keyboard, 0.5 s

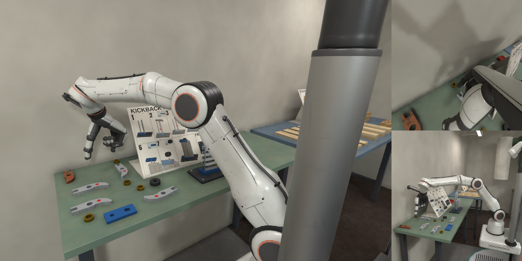R -385 358 826, -28 96 -2, 42 14 89, 71, tips 22 3 177, 21 129 178, 9 62 105, -14 57 94, -30 56 84. Base. Camera 451, 1 30 95, 100 -2 0

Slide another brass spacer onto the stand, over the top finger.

> f20 w4
